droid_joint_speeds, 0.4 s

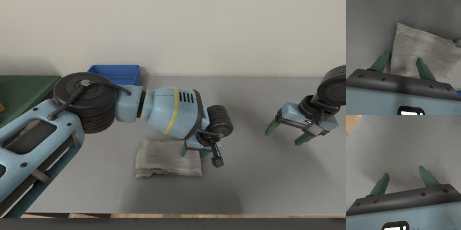R joints 122 73 -98 117 91 -87 -111, 429 -369 138, 0 0 -100, 43 90 0, 80. L joints 115 -10 -109 80 -88 83 90, 418 -80 29, 1 20 -98, 0 98 20, 73. Torso joints 416. Base. Head 0 49. Camera 187 0 520, 66 0 -75, 0 -100 0

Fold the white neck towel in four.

[0.00, 0.00, 0.00, 0.00, 0.00, 0.00, 0.00, 0.28, -0.04, -0.02, -0.02, -0.04, -0.02, -0.02, -0.01, 0.39, 0.000, 0.000, 0.000, 0.000, 0.00, 0.00]
